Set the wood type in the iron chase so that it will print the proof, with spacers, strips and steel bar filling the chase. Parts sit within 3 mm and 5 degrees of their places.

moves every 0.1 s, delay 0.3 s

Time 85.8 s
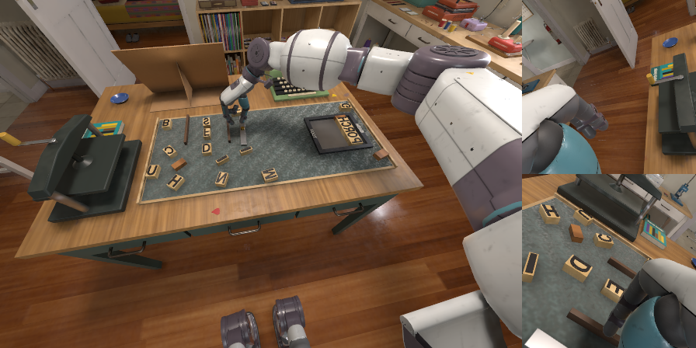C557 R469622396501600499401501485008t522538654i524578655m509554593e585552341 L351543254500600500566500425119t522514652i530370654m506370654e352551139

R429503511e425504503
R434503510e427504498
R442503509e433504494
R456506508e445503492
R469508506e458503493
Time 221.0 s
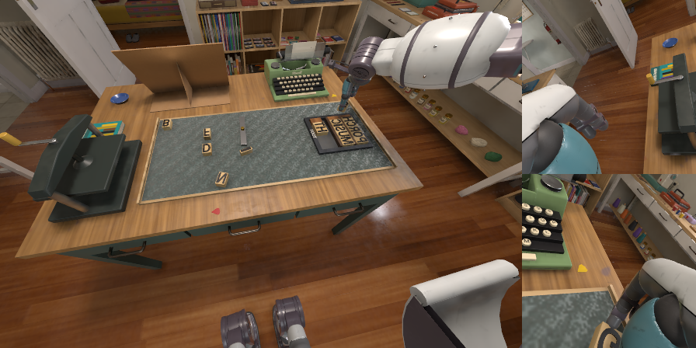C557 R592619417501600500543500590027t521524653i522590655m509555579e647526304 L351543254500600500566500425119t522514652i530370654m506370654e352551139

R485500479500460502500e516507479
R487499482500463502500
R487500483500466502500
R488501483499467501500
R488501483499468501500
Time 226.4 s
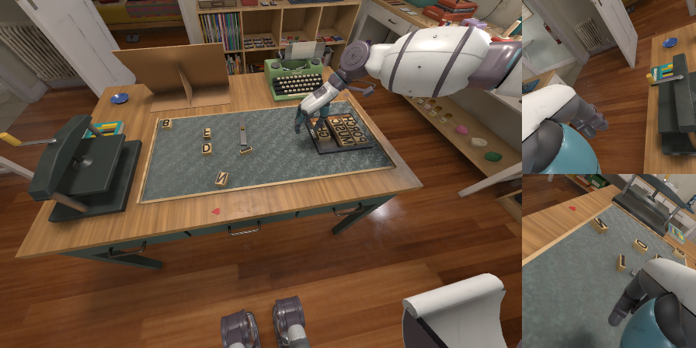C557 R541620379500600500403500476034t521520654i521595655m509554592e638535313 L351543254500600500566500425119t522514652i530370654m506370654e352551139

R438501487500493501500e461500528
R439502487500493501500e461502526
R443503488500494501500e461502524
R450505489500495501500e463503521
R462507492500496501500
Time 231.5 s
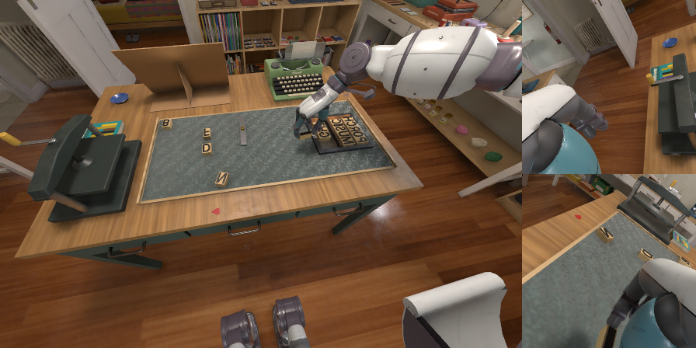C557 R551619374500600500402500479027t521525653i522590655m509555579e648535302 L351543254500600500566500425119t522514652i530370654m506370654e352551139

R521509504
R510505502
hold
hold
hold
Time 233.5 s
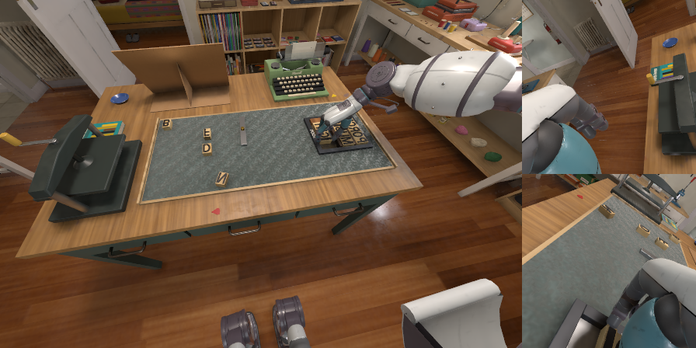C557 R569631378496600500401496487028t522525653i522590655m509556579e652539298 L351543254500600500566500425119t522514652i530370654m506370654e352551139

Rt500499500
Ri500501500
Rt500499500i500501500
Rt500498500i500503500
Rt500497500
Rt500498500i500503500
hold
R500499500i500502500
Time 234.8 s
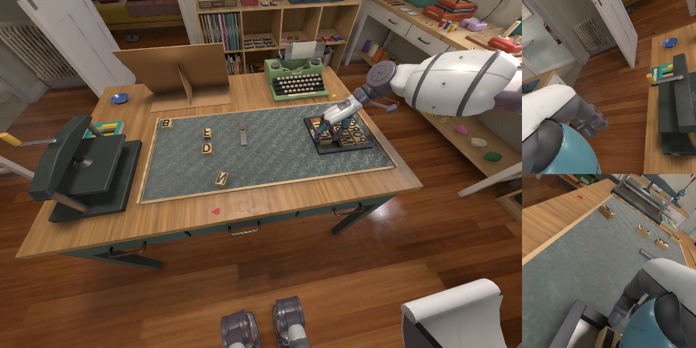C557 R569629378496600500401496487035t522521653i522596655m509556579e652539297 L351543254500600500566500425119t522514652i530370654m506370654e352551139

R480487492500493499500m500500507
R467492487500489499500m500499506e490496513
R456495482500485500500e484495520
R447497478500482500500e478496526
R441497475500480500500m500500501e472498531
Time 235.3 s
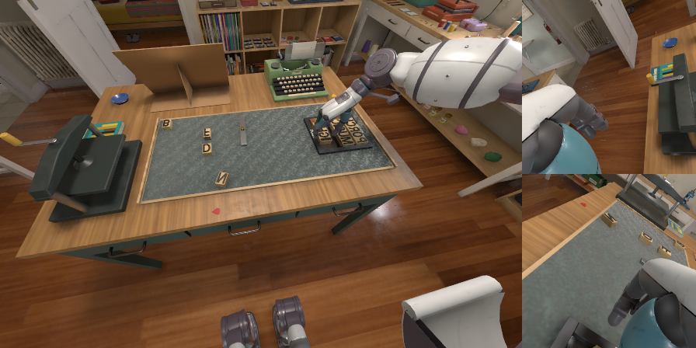C557 R562622375500600500402500478034t522521653i522595655m509555591e650536300 L351543254500600500566500425119t522514652i530370654m506370654e352551139

R438498474500479500500e467500534
R438499474499479500500e465500534
R439499474499479500500e459500536
R439499474499479500500e455501536
R438499474500479501500e451501535
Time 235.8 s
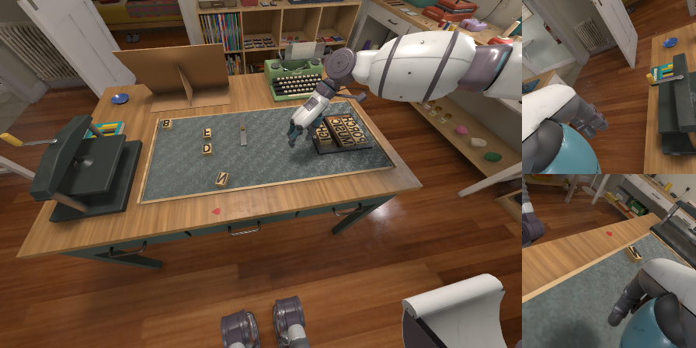C557 R533621363500600500416500446034t522521653i522595655m509555593e636535315 L351543254500600500566500425119t522514652i530370654m506370654e352551139

R438501474500479501500e448503533
R438500474500479500500e443503532
R438501474500479500500e439504530
R438502474500479500500e437504527
R439502475500480500500e436504523
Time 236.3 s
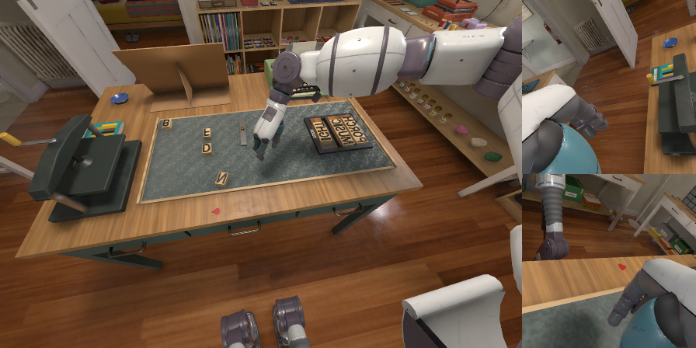C557 R501621350500600500441500419034t522521653i522595655m509555593e611536333 L351543254500600500566500425119t522514652i530370654m506370654e352551139

R444503476500481500500e438505518
R451504479500484501500e444505513
R462506483500487501500e453506509
R473509488500491500500e467507505
R486506494500495500500e482505502
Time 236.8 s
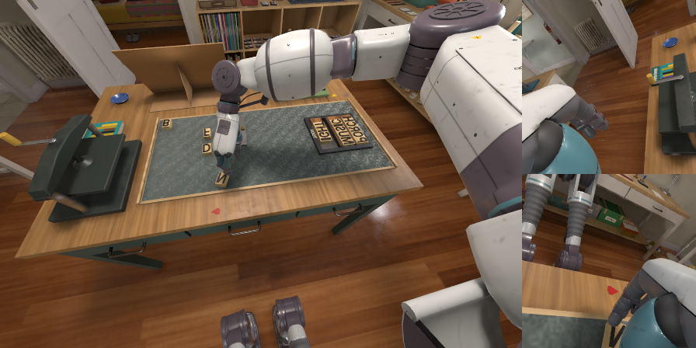C557 R470622337500600500474500403034t522521653i522595655m509555593e579538344 L351543254500600500566500425119t522514652i530370654m506370654e352551139

R495502498e493501501
hold
hold
hold
hold
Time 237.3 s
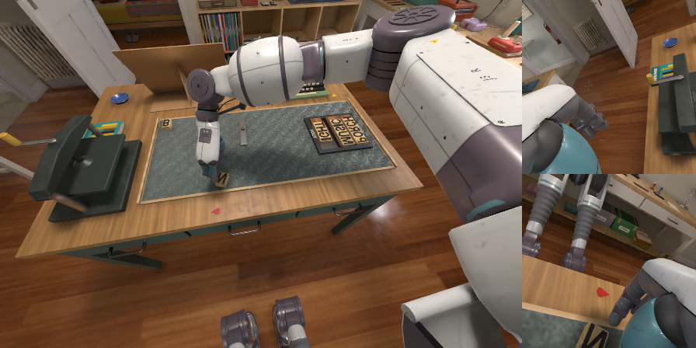C557 R464624335500600500480500402034t522521653i522595655m509555593e570539345 L351543254500600500566500425119t522514652i530370654m506370654e352551139

R504505496t500498500i500502500
R507510492500499500500t500497500i500503500
R507514493
R503514498
R500514500
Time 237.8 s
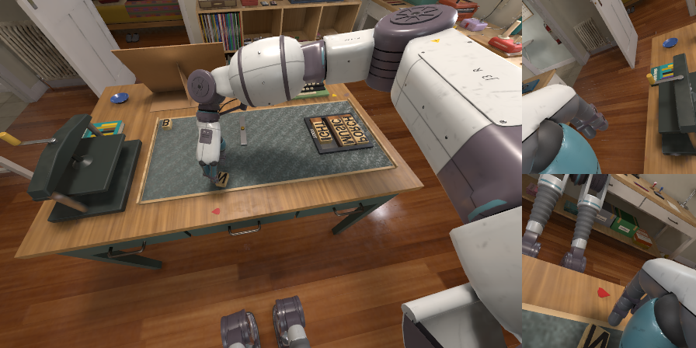C557 R466626333500600500481500402036t522519653i522597655m509555593e571540345 L351543254500600500566500425119t522514652i530370654m506370654e352551139

R499512500e497503500
Re498500500
hold
hold
hold
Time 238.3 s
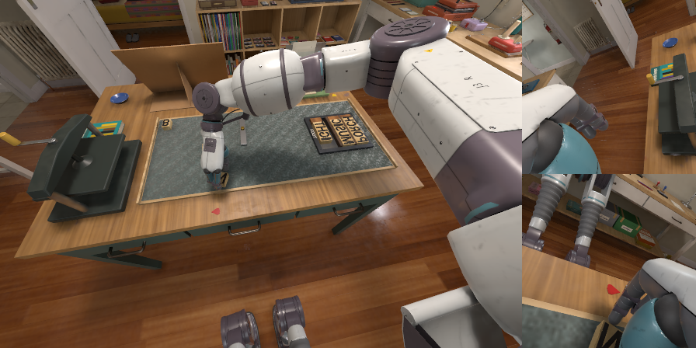C557 R466632333500600500481500402038t522518653i522598655m509555593e571543345 L351543254500600500566500425119t522514652i530370654m506370654e352551139

hold
Rt500504500i500497500
Rt500506500i500495500
hold
Rt500504500i500495500
Rt500504500i501495500
Ri501495500
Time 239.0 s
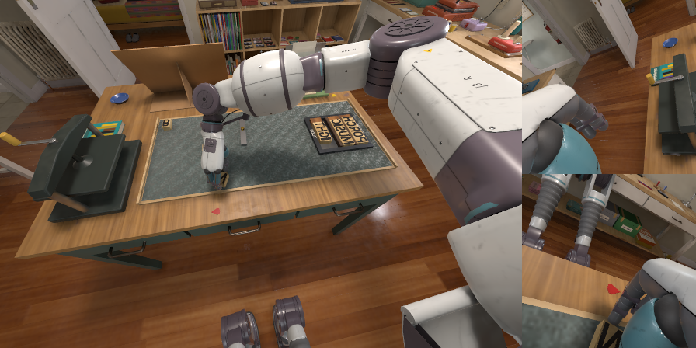C557 R466632333500600500481500402032t522522653i522595655m509555593e571543345 L351543254500600500566500425119t522514652i530370654m506370654e352551139

Rt500502500i500498500
Rt500506499i500494499m500500497
Rt501511498i501489498m500499496
hold
R500499500t501512498i502487498m500500496
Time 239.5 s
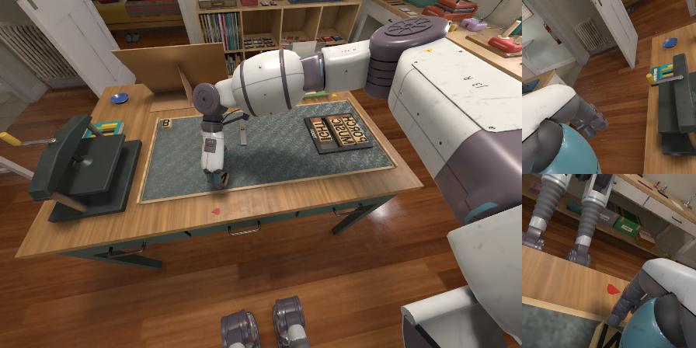C557 R466632333500600500481500402028t521524654i522591655m509555592e571543345 L351543254500600500566500425119t522514652i530370654m506370654e352551139

R500495500m500500496
R500488500m500500496
R500480500m500500496
R505477502500502500500e511488499
R514479505500505500500t501512498i501488498m500500496e519486498
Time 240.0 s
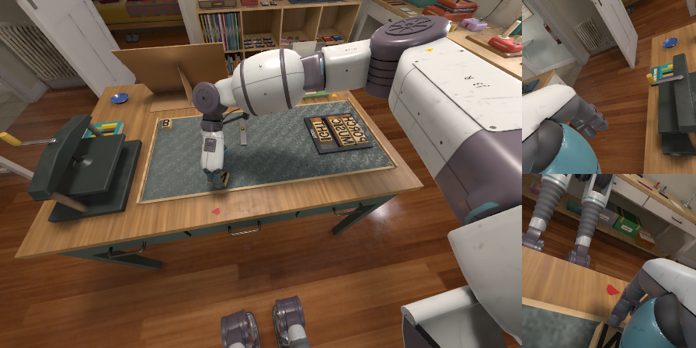C557 R466630332500600500481500402027t522525653i522590655m509554585e571542345 L351543254500600500566500425119t522514652i530370654m506370654e352551139

R527485510500509500500e533488495
R538488514499512500500m500501497e548491490
R549491518499516500500e558493485
R556494521500519500500e564494480
R560498522500520500500e567496475
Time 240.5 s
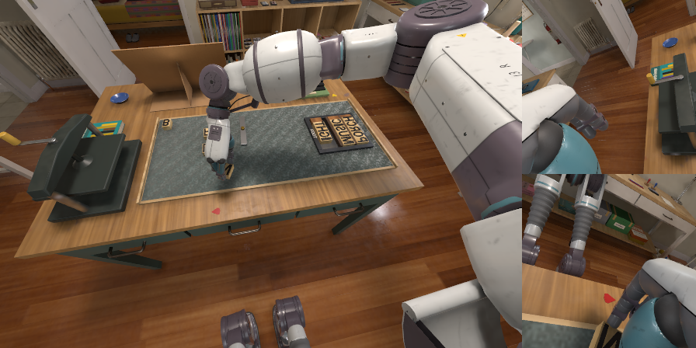C557 R476620336500600500470500405027t522525653i522590655m509554580e584536343 L351543254500600500566500425119t522514652i530370654m506370654e352551139

R561497523500521500500e565497471
R561499524499521500500e562497468
R561500523499520500500e559498465
R561500523500520500500e553500464
R561499523500520499500e549499463
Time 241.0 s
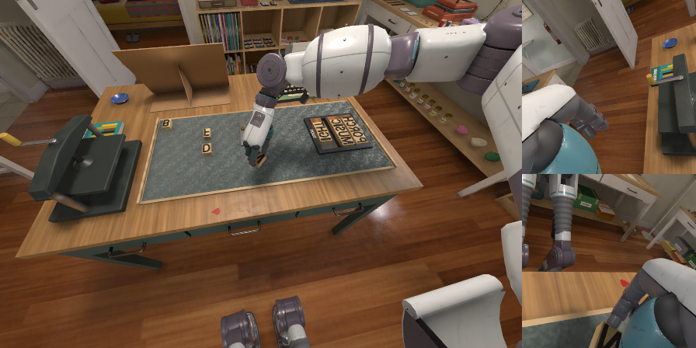C557 R506619347500600500439500421027t522525653i522590655m509555579e617534330 L351543254500600500566500425119t522514652i530370654m506370654e352551139

R561501523500521499500e544499463
R561501523500521500500e542500461
R561501523500521500500e538501461
R561502523500520499500e534501462
R558503522501519499500e528501466
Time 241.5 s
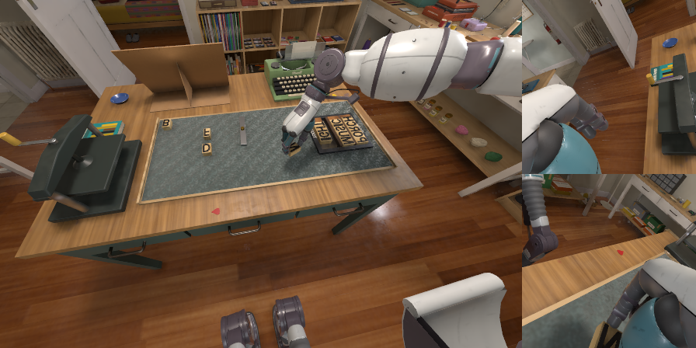C557 R537619359500600500415499448027t522525653i522590655m509555579e641534310 L351543254500600500566500425119t522514652i530370654m506370654e352551139

R552504520501517499500e522501472
R543505516500515500500e517502477
R533507513500511500500e511502484
R521507508500507499500
R509505504
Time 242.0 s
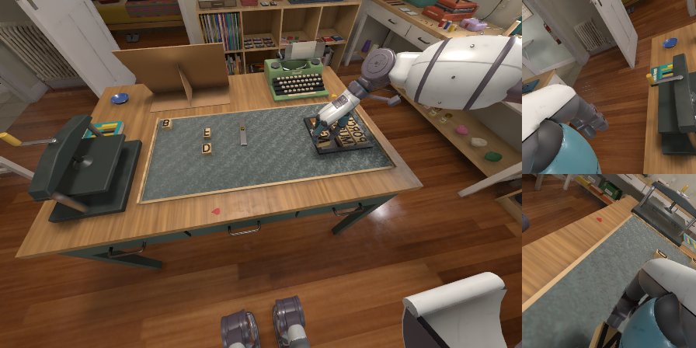C557 R565620368500600499403500478027t522525653i522590655m509555579e654535294 L351542254500600500566500425119t522514652i530370654m506370654e352551139

R501501501
R499499500501500500500
hold
hold
R500504498506501501500
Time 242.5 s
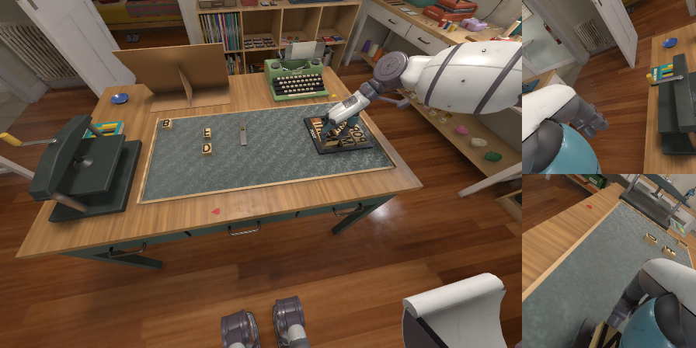C557 R571623371500600500401500484027t522525653i522590655m509555579e656536292 L351543254500600500566500425119t522514652i530370654m506370654e352551139

R500508496510501502500
R501511494511501502500
R500510496508501502500
R499508501505500501500
R499506506
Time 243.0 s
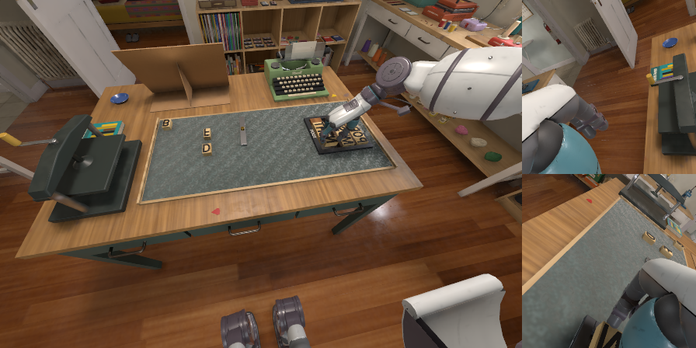C557 R570625370499599510401500485027t522525653i522590655m509555579e659537287 L351543254500600500566500425119t522514652i530370654m506370654e352551139

R500506506500500501500
R501506503499500502500
R501505501495500502500
R501504503491500502500
R501505504489500501500
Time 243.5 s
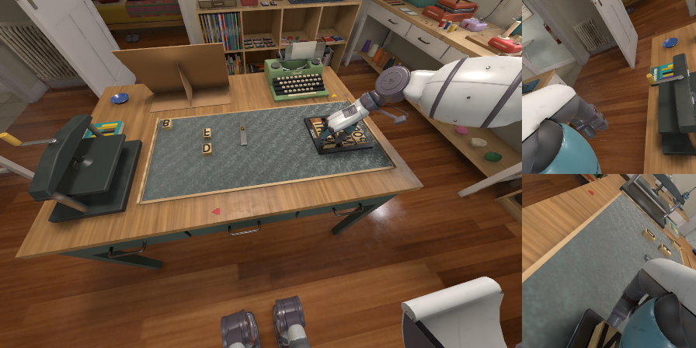C557 R570629371497599514401499485027t522525653i522590655m509555579e659538286 L351543254500600500566500425119t522514652i530370654m506370654e352551139

R500506503491500501500
R500504502494500501500
hold
R500500500
hold
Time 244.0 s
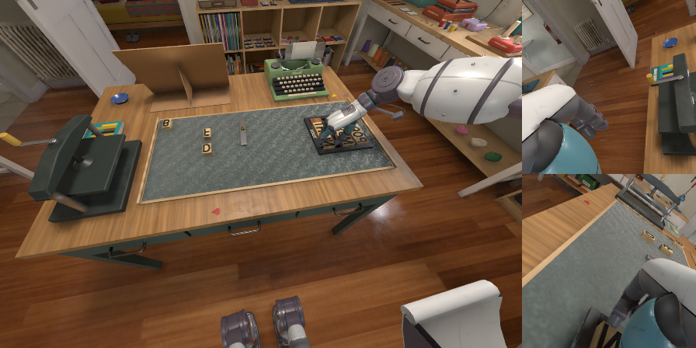C557 R571631372494600499401494486027t522525653i522590655m509555579e656540292 L351543254500600500566500425119t522514652i530370654m506370654e352551139

hold
Rt500510498i501490498m500501499
Rt500504499i500496499
Rt500499500i500501500m500499500
Rm500499501
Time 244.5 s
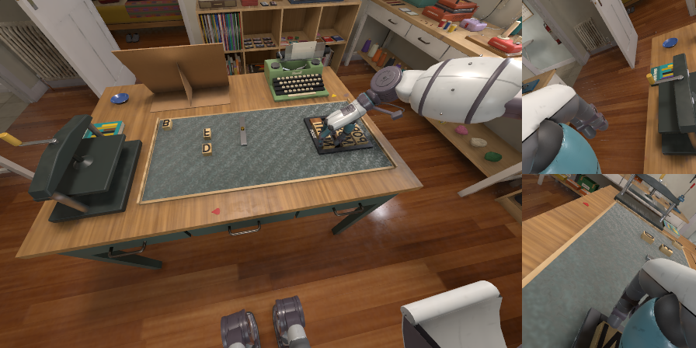C557 R570631372494600499401494486027t522525653i522590655m509555579e655540293 L351543254500600500566500425119t522514652i530370654m506370654e352551139

Ri500501500
Rt500499500
Rt500498500i500502500
Rt500497500i499503500
hold
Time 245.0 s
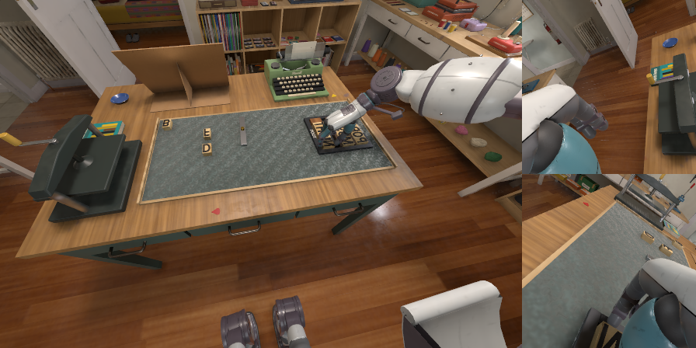C557 R570631372494600499401494486030t522523653i522592654m509555579e655540293 L351543254500600500566500425119t522514652i530370654m506370654e352551139

Ri500501500m500499506
Rm500500507
R500497500m500500506
R500492500
R500486500501500497500m500500503e501492499
R499482500501500494500m500500504e501489499
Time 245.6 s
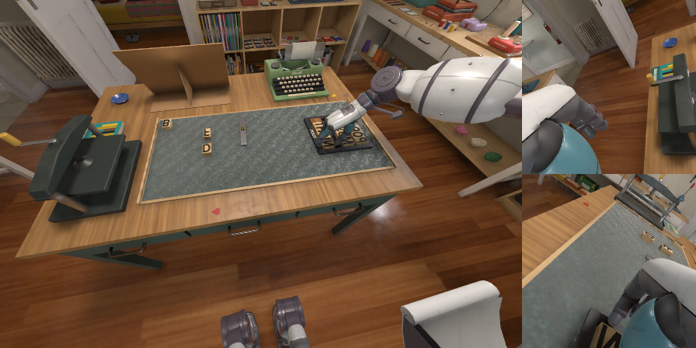C557 R570631372494600499401494486034t522521653i521595655m509554585e655540293 L351543254500600500566500425119t522514652i530370654m506370654e352551139

R498485500501500495500m500500505e499491502
R499494499500500497500e500497500
Re500500500
hold
Rm500500501
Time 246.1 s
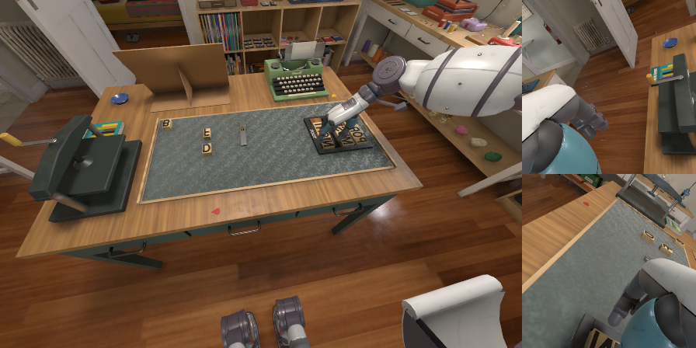C557 R570624372500600500401500486034t522520653i521595655m509554591e656536292 L351543254500600500566500425119t522514652i530370654m506370654e352551139

Ri500501500
Rt499494501i499508501
Rt499482501i499520501
Rt500473500i500525500
Rt501477499i501522498
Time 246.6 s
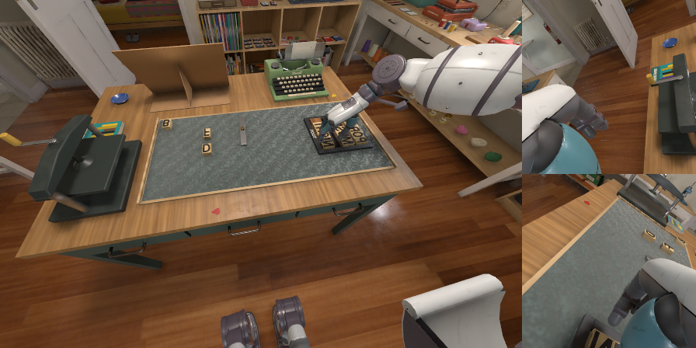C557 R571625372500600500401500486034t522520653i521596655m509554593e656536292 L351543254500600500566500425119t522514652i530370654m506370654e352551139

Rt501482497i501515497
hold
hold
hold
R498499501500499500500t500503501i500496501
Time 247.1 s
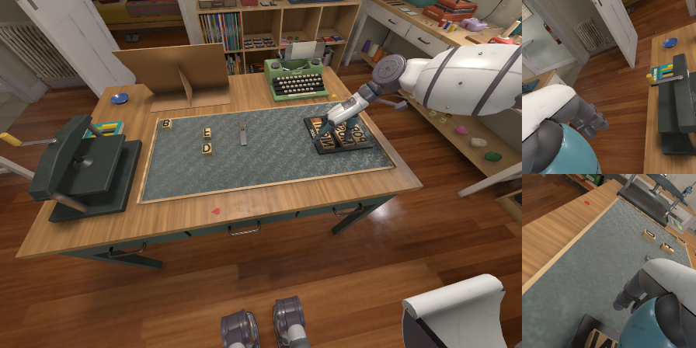C557 R570625372500600500401500486081t522489653i521627653m509554593e656536292 L351543254500600500566500425119t522514652i530370654m506370654e352551139

R490496503500495500500t500509502i500491502
R480493507500490500500t500512501i500488501
R466493512500485500500t500513501i500488501
R454495515500480500500t500511500i500489500e463498545
R444498518500475500500t500510500i500490500e451499554
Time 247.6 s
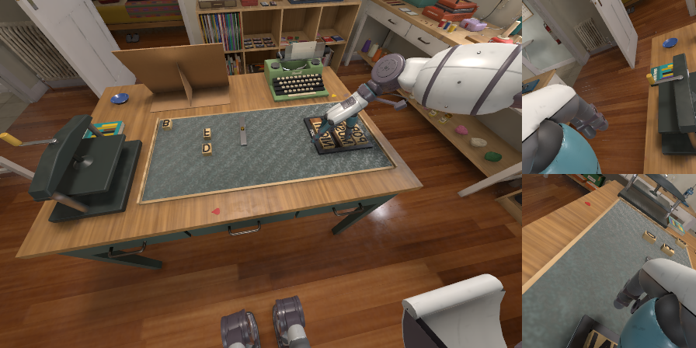C557 R568624373500600500402500481076t522492653i521622654m509554593e653536296 L351543254500600500566500425119t522514652i530370654m506370654e352551139

R439499520500472499500t500510499i500490496e440501558
R436500521500471499500t500510496i501490491e432504557
R435499521500471500500t501511489i502490486e427504552
R435501521500471500500t502511483i503491484e420504548
R435502521501470499500t502508484i502491489e416505542
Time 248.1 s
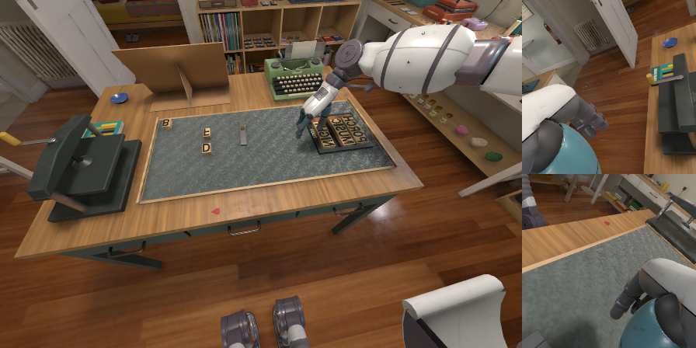C557 R543621381500600500417500444049t522510653i522603653m509554593e628536322 L351542254500600500566500425119t522514652i530370654m506370654e352551140

R435503521501470499500t501507490i502491495e411506536
R436503521501471499500t500508496i501490499e408507529
R438502521501472499500t500510499i501495500
R440504519501473499500i500496500
R445505518501475499500t500500501i500498500
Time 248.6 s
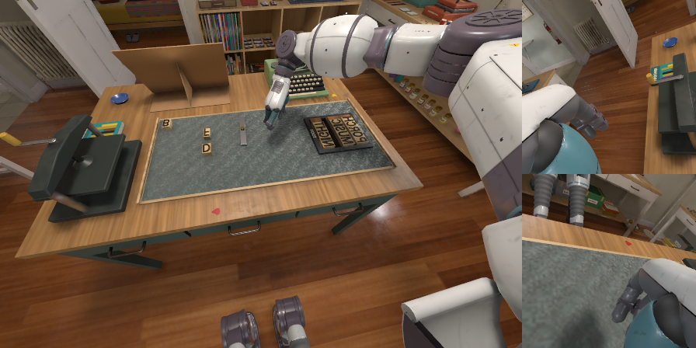C557 R510622392499600499456499410025t524525634i525587635m509554593e585540342 L351543254500600500566500425119t522514652i530370654m506370654e352551139

R450505517502477499500t500495500i500500501
R459508514502481499500t500499499i500500501
R468510511502486499500t500504499
R482508508502491499500t500502499i500497499m500500499
Rt500499500i500500499m499500500
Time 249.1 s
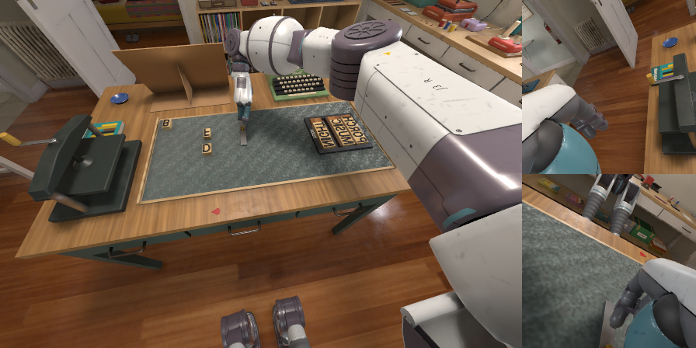C557 R482624401499600499500499400018t524529634i526582635m509554593e539547344 L351543254500600500566500425119t522514652i530370654m506370654e352551139

Rt500502500
R502500501t500502500i500499499
Rt501505499i501495499m500500497
R501501499t500500501i500500501m500500499
R507503494t500500501m500500501
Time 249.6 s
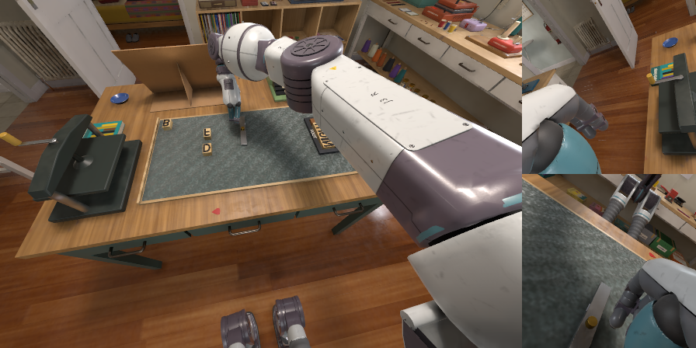C557 R475627404499600500511500401015t524533633i526582635m508554593e527549342 L351543254500600500566500425119t522514652i530370654m506370654e352551139

R513507488e533495508
R517511485i500501500e537496508
R514514487e529501505
R508516492499500500500e513507502
R502514497
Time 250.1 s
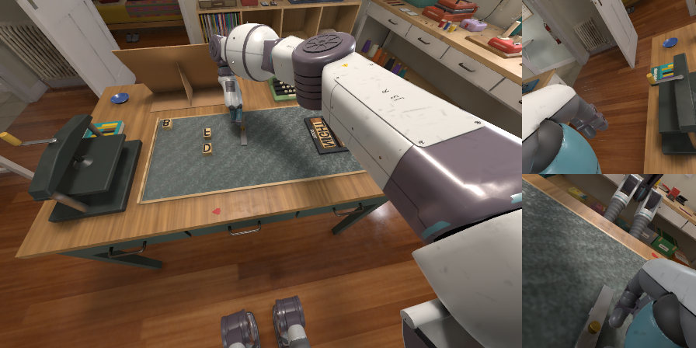C557 R478629401500600501511501401013t524534634i526581636m508554593e538548344 L351543254500600500566500425119t522514652i530370654m506370654e352551139

R499511500
R500509500
R501506500
R501504500
hold
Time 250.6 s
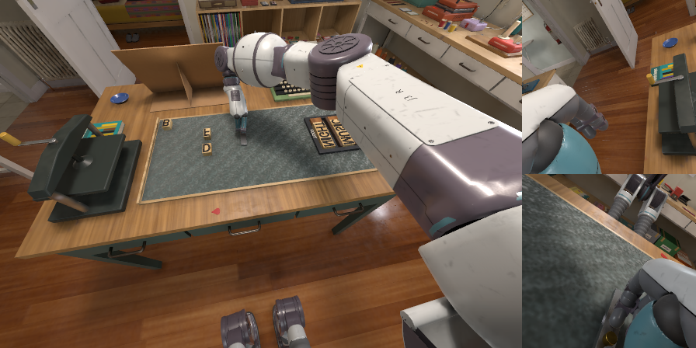C557 R481635398500600500511500401013t524534634i526581635m508554593e541551344 L351543254500600500566500425119t522514652i530370654m506370654e352551139

hold
Rt500501500
Rt500504500i500496501
Rt500505500
Ri500495501
Ri501495500
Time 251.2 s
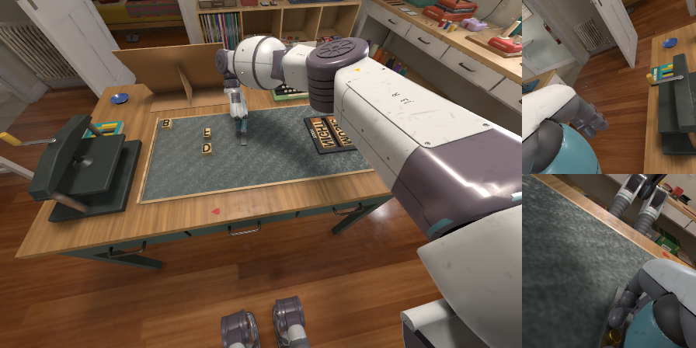C557 R481636398500600500511500401011t524536634i526580635m508554593e541551344 L351543254500600500566500425119t522514652i530370654m506370654e352551139

Rt500501500i500501500
Rt500502500i500501500
Rt500503500
R500501501t500504499
Rt500504499
Rt500504500
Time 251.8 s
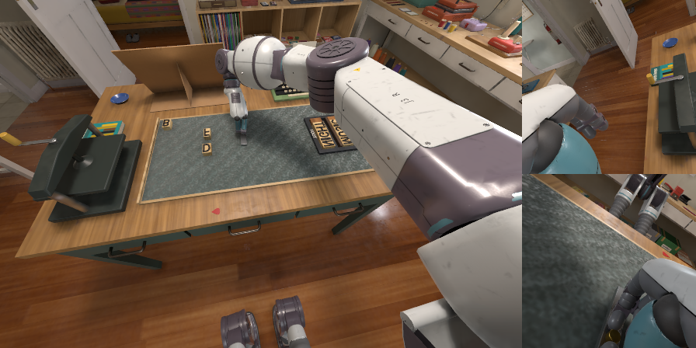C557 R481636398500600500511500401005t524540634i527577635m508554593e541551344 L351543254500600500566500425119t522514652i530370654m506370654e352551139

hold
Rt500503500
Rt500501499i500496499m500500499
Rt501506495i502491496m501500496
Rt501511493i502486494
